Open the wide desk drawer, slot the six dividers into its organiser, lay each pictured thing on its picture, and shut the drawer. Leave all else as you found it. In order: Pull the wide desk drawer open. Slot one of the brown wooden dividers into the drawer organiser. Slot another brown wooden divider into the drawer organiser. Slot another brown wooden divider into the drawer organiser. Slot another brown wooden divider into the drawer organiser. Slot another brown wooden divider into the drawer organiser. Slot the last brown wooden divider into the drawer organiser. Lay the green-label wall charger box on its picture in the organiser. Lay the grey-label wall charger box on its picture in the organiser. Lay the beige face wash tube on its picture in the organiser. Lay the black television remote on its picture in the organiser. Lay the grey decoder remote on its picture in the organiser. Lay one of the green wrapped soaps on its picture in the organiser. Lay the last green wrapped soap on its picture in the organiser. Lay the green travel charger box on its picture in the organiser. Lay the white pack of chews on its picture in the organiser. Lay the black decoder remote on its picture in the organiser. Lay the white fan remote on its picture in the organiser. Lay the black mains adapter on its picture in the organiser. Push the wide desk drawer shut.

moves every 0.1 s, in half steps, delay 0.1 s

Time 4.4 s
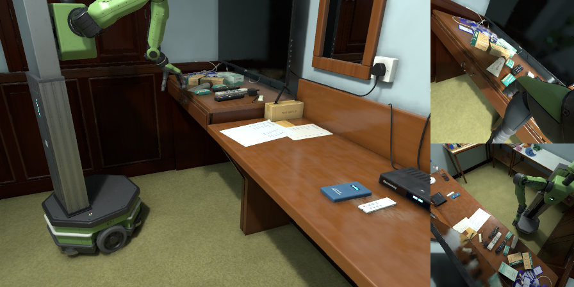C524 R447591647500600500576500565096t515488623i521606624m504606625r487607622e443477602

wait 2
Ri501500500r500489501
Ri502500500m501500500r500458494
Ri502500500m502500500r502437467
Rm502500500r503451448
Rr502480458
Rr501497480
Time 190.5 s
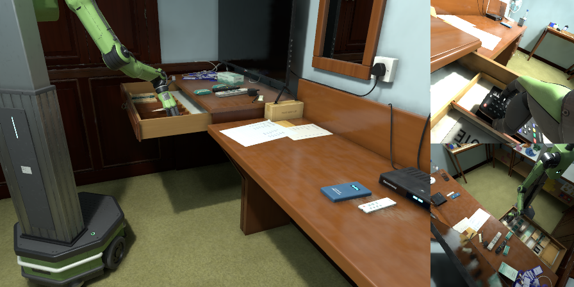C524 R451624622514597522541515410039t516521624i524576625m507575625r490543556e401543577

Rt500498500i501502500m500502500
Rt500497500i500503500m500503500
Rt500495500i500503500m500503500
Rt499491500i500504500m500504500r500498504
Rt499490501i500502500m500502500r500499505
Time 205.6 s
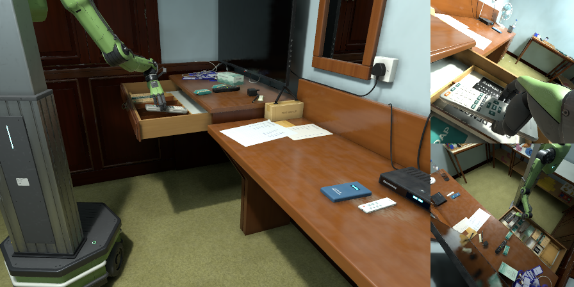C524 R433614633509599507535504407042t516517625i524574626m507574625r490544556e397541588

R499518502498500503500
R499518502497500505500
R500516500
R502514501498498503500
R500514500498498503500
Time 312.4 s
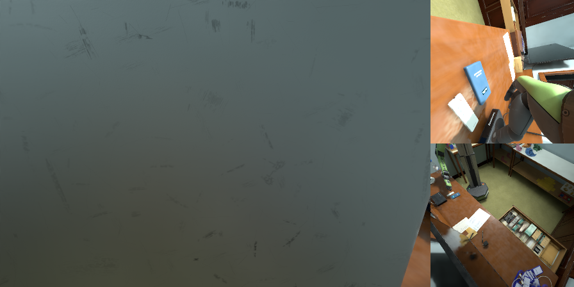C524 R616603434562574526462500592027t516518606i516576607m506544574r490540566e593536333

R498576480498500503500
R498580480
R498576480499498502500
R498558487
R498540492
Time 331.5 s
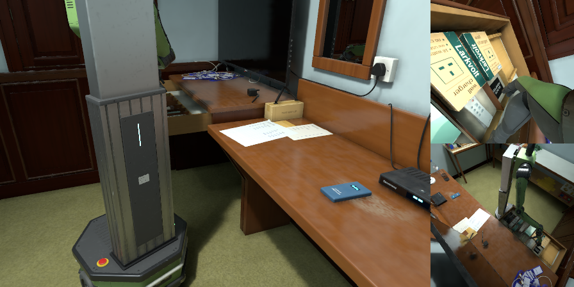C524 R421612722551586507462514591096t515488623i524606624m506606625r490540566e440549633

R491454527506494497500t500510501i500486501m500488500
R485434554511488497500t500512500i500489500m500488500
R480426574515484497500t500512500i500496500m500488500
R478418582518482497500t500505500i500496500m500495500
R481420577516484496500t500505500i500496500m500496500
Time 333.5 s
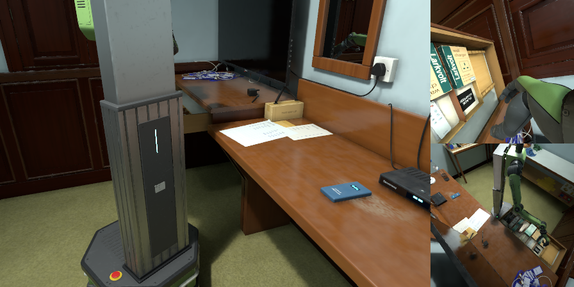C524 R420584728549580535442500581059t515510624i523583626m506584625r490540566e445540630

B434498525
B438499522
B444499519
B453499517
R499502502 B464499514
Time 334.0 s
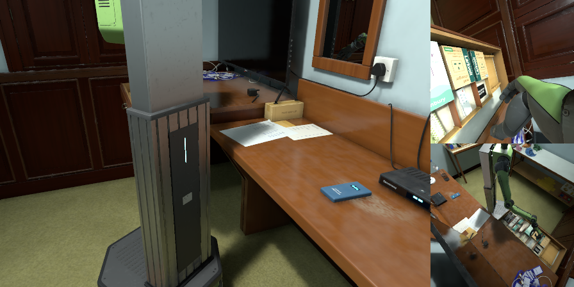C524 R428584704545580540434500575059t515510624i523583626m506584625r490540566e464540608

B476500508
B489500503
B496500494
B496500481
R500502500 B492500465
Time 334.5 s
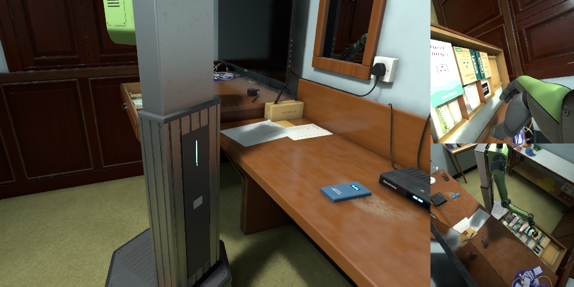C524 R432585701545580540434500575059t515510624i523583626m506584625r490540566e468540604

R506498497 B488500451
R508496498 B484501439
B482501430
R501500498 B481501425
B480501424
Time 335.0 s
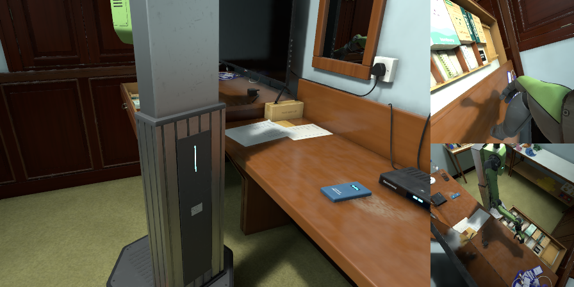C524 R480584696553580530451500587059t515510624i523583626m506584625r490540566e492540595

R501500498 B480501424
B481501427
R500498500 B483501434
R497500501500500500500 B486501444
B489500457
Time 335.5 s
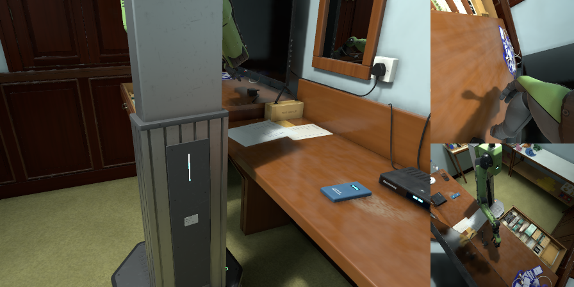C524 R537585676558580515475500597059t515510624i523583626m506584625r490540566e524540575

R497500501 B493500471
R496498502 B496500487
R494498503
hold
hold
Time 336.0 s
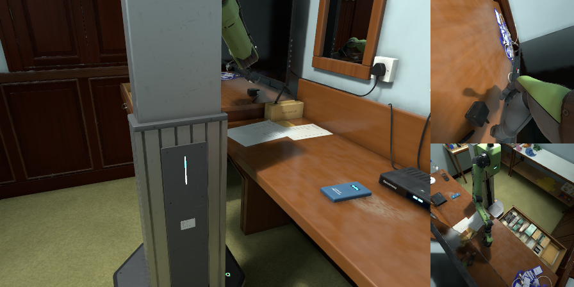C524 R551585668559580511482500598059t515510624i523583626m506584625r490540566e533540566

hold
hold
R504524498499500502500
R506548497500500504500
R506560497499500506500
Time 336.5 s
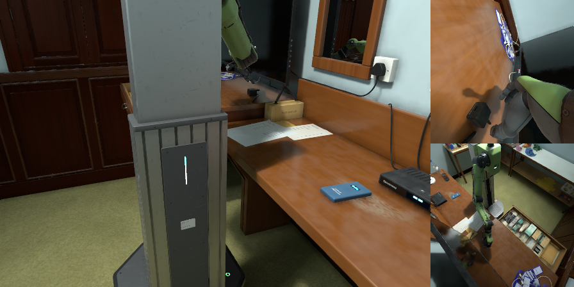C524 R551588668558580511481500598059t515510624i523583626m506584625r490540566e532540567

R505556499499500506500
R503548499500500504500
R501538498500500504500
R500520500
hold
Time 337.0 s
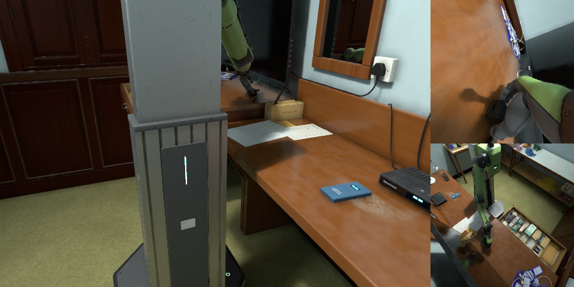C524 R552600668555583510482500598059t515510624i523583626m506584625r490540566e529540569

hold
Rt500504500i500496500m500496500
Rt500505500m500495500
Ri500495500m500495500
Rt500504500i500495500m500495500
Rt500504500i500495500m500495500
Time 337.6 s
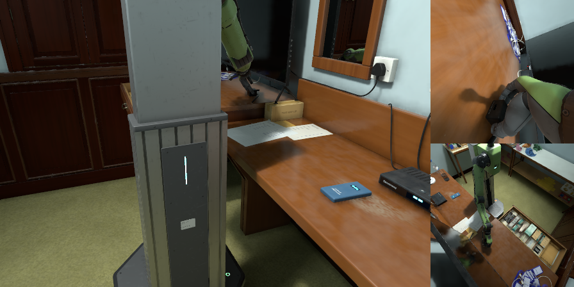C524 R552600668555583510482500598051t515514625i523579626m506580626r490540566e528540569

Rt500504500i500495500m500495500
Rt500504500i500494500m500495500
Ri500498499m500498499
Rt501516497i500494498m500494498r500500498
Rt502527493i499489497m500489496r500500497
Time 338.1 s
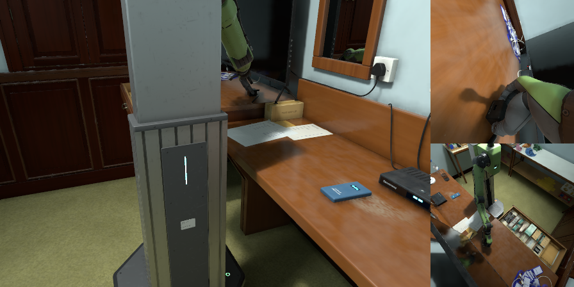C524 R552600668555583510482500598043t515516625i523574626m506574626r490540566e528540569

Rt502529492i499486497m500487496r500500497
Rt502529492i498484497m499485495r500500497
Rr500500497
Rr500500497
Rr500500497
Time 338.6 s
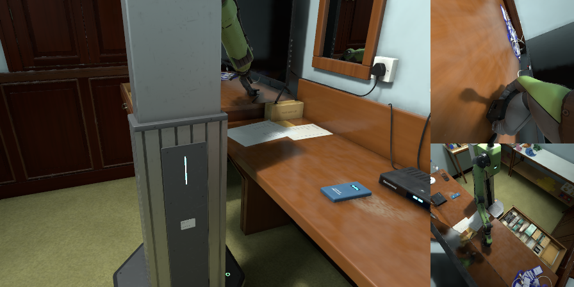C524 R552600668555583510482500598040t515519624i523574625m506574625r490540561e528540569

R498498499
R498484499501500498500r500501497
R500466500500500496500
R500446500501500494500
R500438500501500494500r500501499
R498442499501502494500
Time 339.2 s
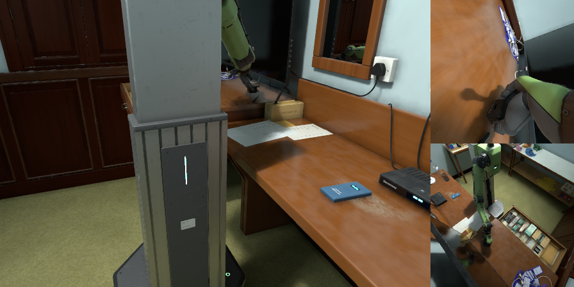C524 R552594668557582511482500598040t515519624i523574625m506574625r490541557e531540567

R498456499
R500476500r500501499
hold
hold
hold
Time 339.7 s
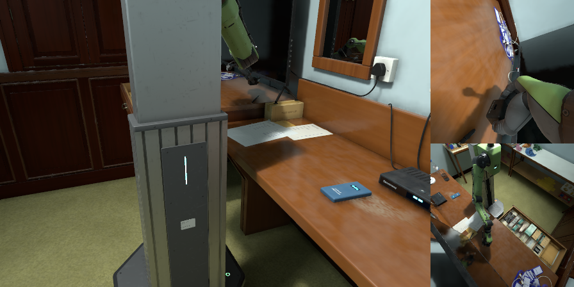C524 R552585668559580510483500598040t515519624i523574625m506574625r490543556e533540566

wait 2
B505500504
B514500512
B524500523
R494502506498498499500 B534501532
B543502541
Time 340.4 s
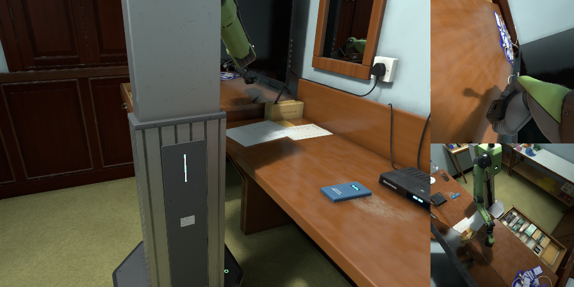C524 R546585674559580512480499598040t515519624i523574625m506574625r490543555e529540573

B551502548
R496500502 B558503552
R497500501500500500500 B563503557
B568504561
R497500501 B570504563
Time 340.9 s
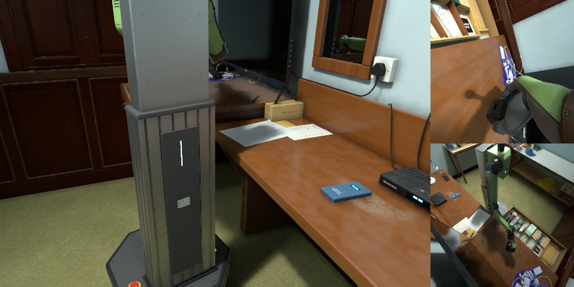C524 R497585710556580523462500593040t515519624i523574625m506574625r490543555e499540607

B572504564
B571504564
B570504563
B567504560
B562504555
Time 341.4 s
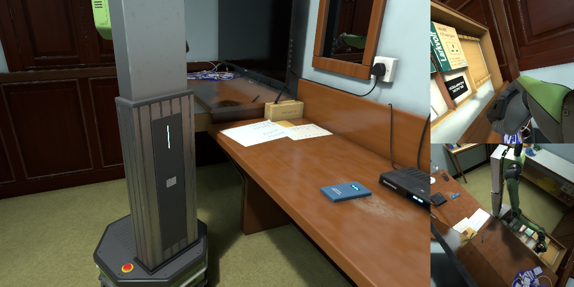C524 R419585745548580536440500580040t515519624i523574625m506574625r490543555e442540648

B556503550
B548503542
B539502534
R504496498 B531502527
Rt501529492m500486496 B521501517
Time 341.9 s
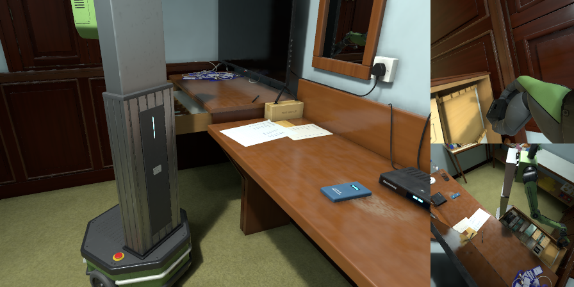C524 R364585757542580543428500569040t515519624i523574625m506574625r490543555e407540664

R505498499 B511501508
hold
hold
hold
hold
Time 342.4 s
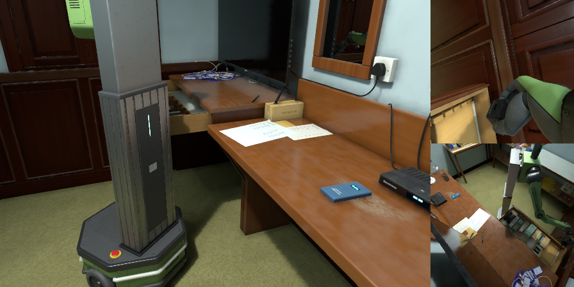C524 R358585758541580544427500568040t514519624i523574625m506574625r490543555e403540666

hold
hold
hold
R504500498
R521512496500506500500
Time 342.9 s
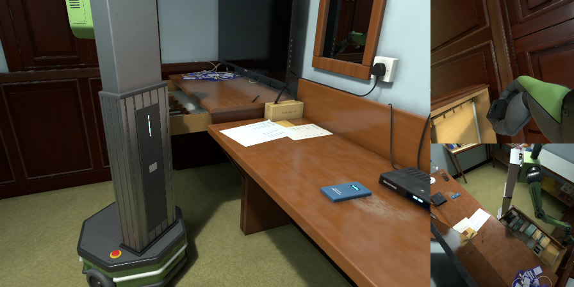C524 R357585758541580544426500568040t514519624i523574625m506574625r490543555e403540666

R542524495497512501500
R568536491497518501500
R586544488496522500500
R597544485497524501500
R601542482497526501500
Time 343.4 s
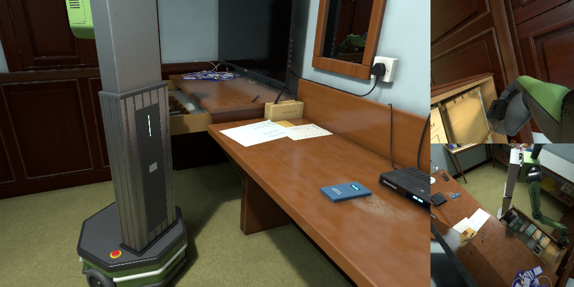C524 R372593756546581536436502577040t514519624i523574625m506574625r490543555e414541664

R603538482500526500500
R603534482500526500500
R604530480500526500500
R602528481502524501500
R588540484501520503500
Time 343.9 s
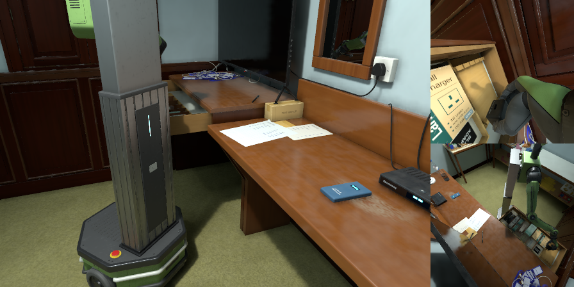C524 R397602751552582525454502589040t514519624i523574625m506574625r490543555e428540662

R570556488499516509500t503529492
R542570492497510512500
R516574496495504513500
R501560498496500511500
R498542499498500508500
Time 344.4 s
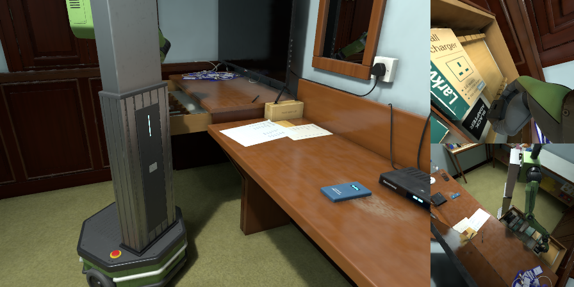C524 R412617748548586518465500594040t515519624i523574625m506574625r490543555e430542660

R500520500
hold
hold
R500498500500500500500
hold
R500500500
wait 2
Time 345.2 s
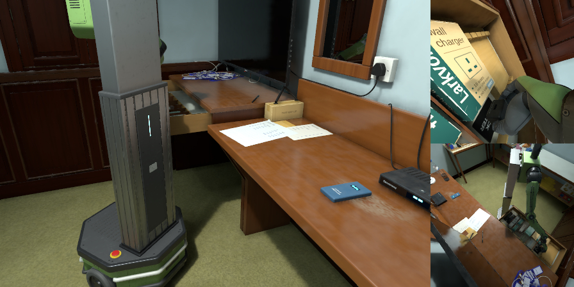C524 R412623748545588517465500594040t515519624i523574625m506574625r490543555e426543660

R503508499499500502500
R505518499500500504500
R504522498
R501518498498500503500
R498510499
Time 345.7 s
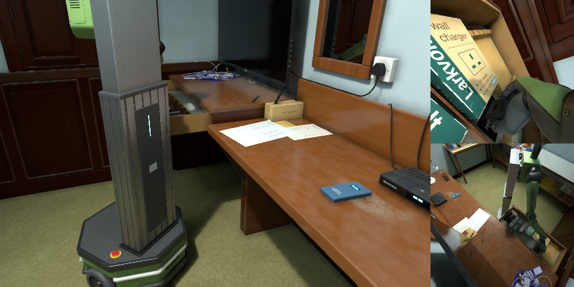C524 R413627748543589516465500594040t515519624i523574625m506574625r490543555e424544660

hold
hold
hold
hold
Rt502515497i499492498m500492498
Rt500501500i500499500m500499500
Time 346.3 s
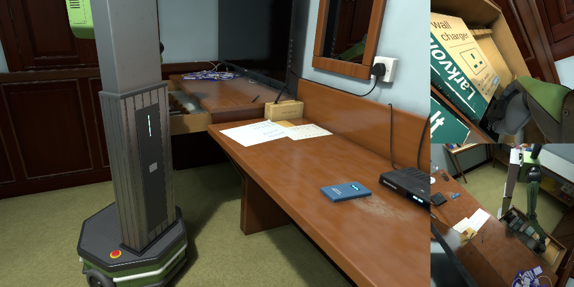C524 R413628748542589516465500594040t515519624i523574625m506574625r490543555e423544660

Rt500499500i500502500m500501500
Rt500498500i500503500m500503500
Rt500497500i500504500m500504500
R500500500t500495500i500505500m500506500r500499503
Rt500497500i500503500m500503500r500499505
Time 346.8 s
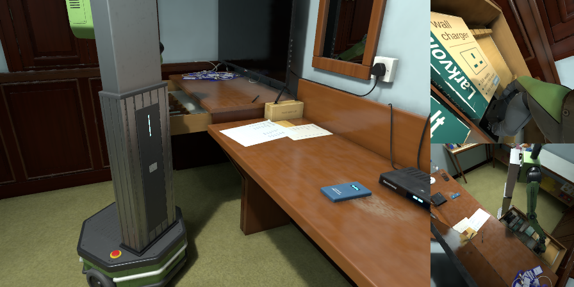C524 R413628748542589516465500594048t515514624i523578625m506578625r490543556e423544660

Rt500499500r500499505
R500490500501500498500r500499506
R500476500502500497500t500501500r500499505
R500456500504502493500r500499504
R499438502505502491500
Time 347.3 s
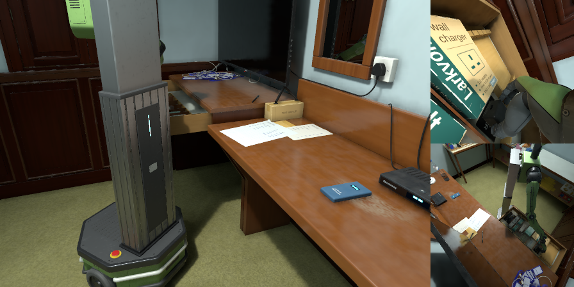C524 R413625748544588517465500594052t515513624i523580625m506580625r490541564e425544660

R499420502507502488500t500505500i501495500m500495500r500500501
R501404503510502487500
R493400496512500488500t500512500i500488500m500488500
R478400482512498491500t500511500i500488500m500488500
R454430464506496497500t500511500i500487500m500488500
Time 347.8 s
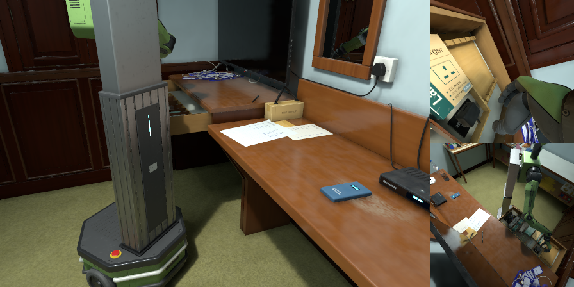C524 R412602748552582523466495594034t515522625i524571626m506571626r490540566e439537661

R427476446496492502500t500511500i500488500m500488500
R410510436490488506500t500510500i500494500m500494500
R404520434486484508500t500504500i500496500m500495500
R404518434486484508500m500499499
R403512432488484509500t501506497i499495498m500495498r500500499
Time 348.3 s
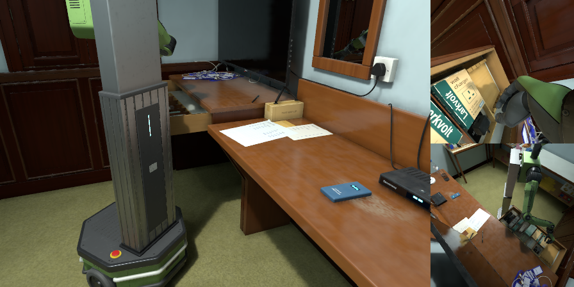C524 R390598732546586524456499590008t515534625i524557626m506557625r490540566e438541657

R401504431487484511500t500502500i500499500m500499500r500500501
R403498429488484512500i500501500r500500501
R404494430488482512500m500502501
R406488431491482511500
R406486431490482513500
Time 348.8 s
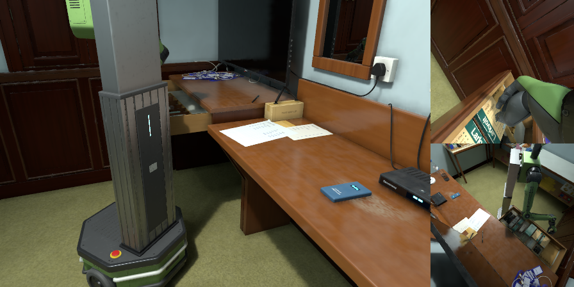C524 R365597713534592521442503582006t515536625i524557625m506557625r490540566e428551649

R405490428490480513500
R404496427489478515500
R407504429491478516500
R406514431490480517500
R408522432490480517500
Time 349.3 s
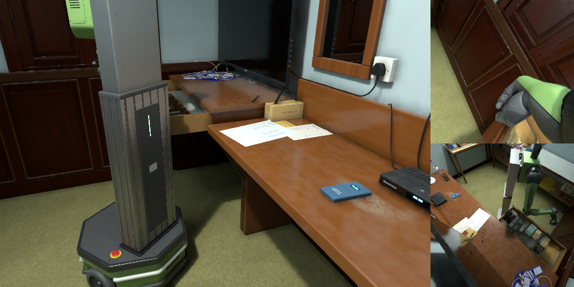C524 R343597697520596519429501571006t515536625i524557625m506557626r490540566e417558640

R409526430492480518500
R410528429493480517500
R410526429494480518500
R409522426494482518500
R410518424496482519500
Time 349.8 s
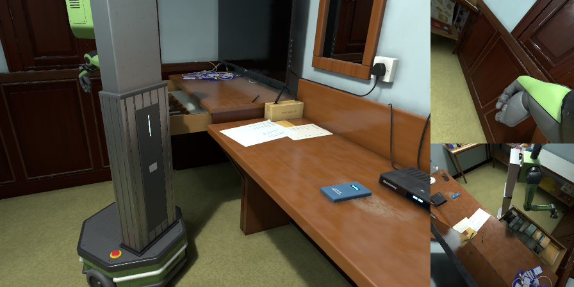C524 R316604677501599513417493556006t515536625i524557625m506557626r490540566e401565623

R413510423496482519500
R414504422496484519500
R416498421496486519500
R428496430497488517500
R445494447499490513500
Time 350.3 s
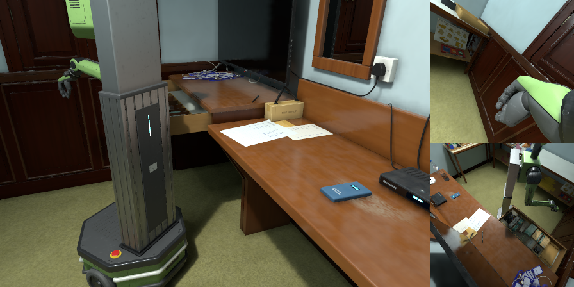C524 R294605657484598509412481544006t515536625i524557625m506557626r490540566e388565609

R466496466499494509500
R486498485
hold
hold
hold
B499500495
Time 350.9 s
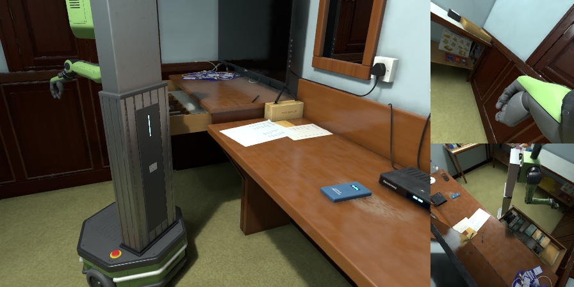C524 R290604653479597509412478542006t515536625i524557625m506557626r490540566e386564606

B497500483
R500500500 B493500467
R502498501 B489500452
R504498500 B486501442
R504498500 B485501437
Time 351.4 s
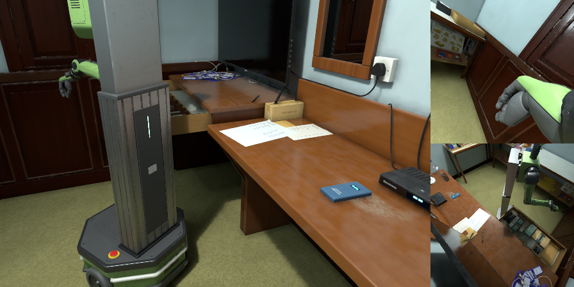C524 R301604662481598510416478550006t515536625i524557625m506557626r490540566e393564606

B485501437
B486501442
B489500452
B493500466
R497500501 B497500481
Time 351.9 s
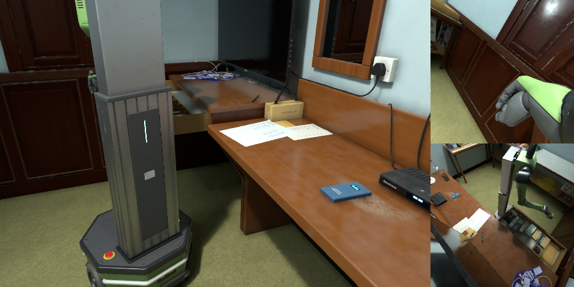C524 R333604676483597515429478567006t515536625i524557625m506557626r490540566e410565602

R497502501 B494500492
R496502500 B483500497
R501500498 B468500500
B454500505
B445499507
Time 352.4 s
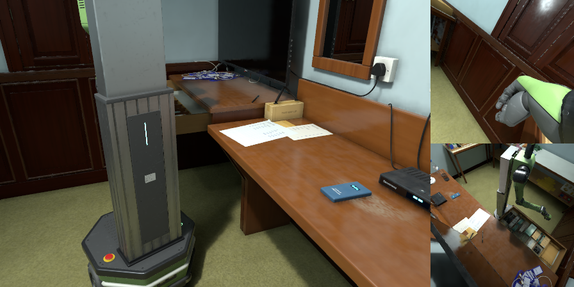C524 R343605675484598515432478570006t515536625i524557625m506557626r490540566e417564596

B440499507
B441498507
B447498505
B457498504
B471498501
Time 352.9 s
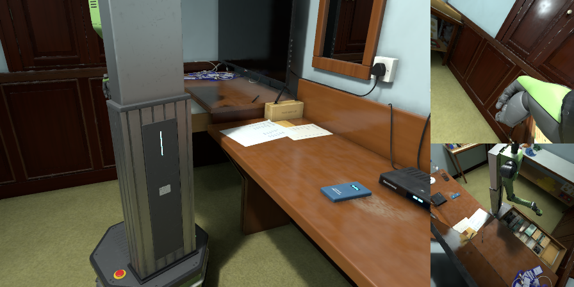C524 R361604650484597515432478570006t515536625i524557625m506557626r490540566e435564573

B486498501
hold
hold
hold
hold
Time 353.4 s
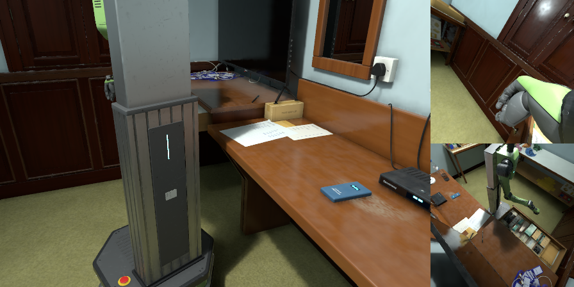C524 R365604644484598515432478569006t515536625i524557625m506557626r490540566e439564567

hold
hold
hold
hold
hold
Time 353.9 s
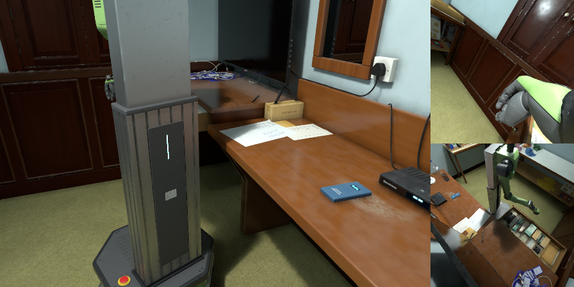C524 R365604644484598515432478570006t515536625i524557625m506557626r490540566e439564567

R501518505 B500500500
R501542510501502498500
R499568509
R500582504
R500588500
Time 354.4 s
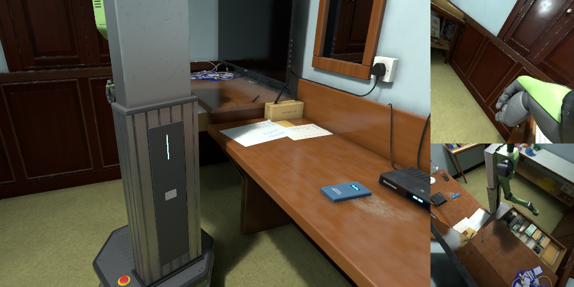C524 R365612646484598515432478570006t515536625i524557625m506557626r490540566e439564569

R500584500
R501570498
R502550501
R502526501500500500500
hold
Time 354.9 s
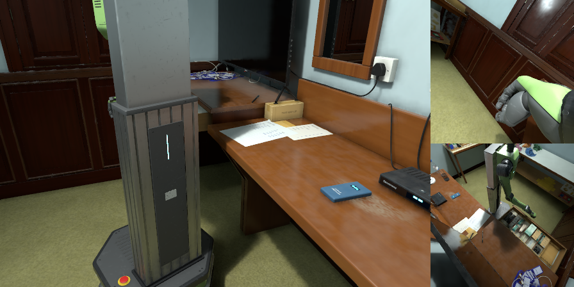C524 R365631646485598516432478570006t515536625i524557625m506557626r490540566e437563573

hold
hold
R510500503500502500500
R519500507
R529500510501504498500
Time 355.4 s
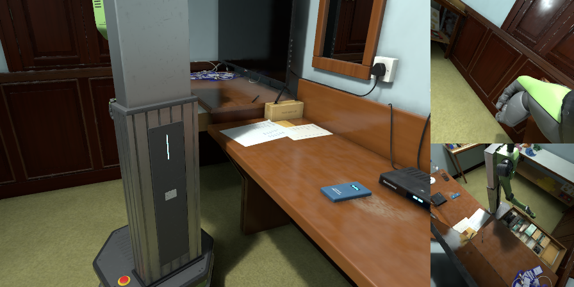C524 R367633646485598516433478571006t515536625i524557625m506557626r490540566e437563574

R532500512501504498500
R550502518501508498500
R565500527502510497500
R578502529500510496500
R587500533501512494500
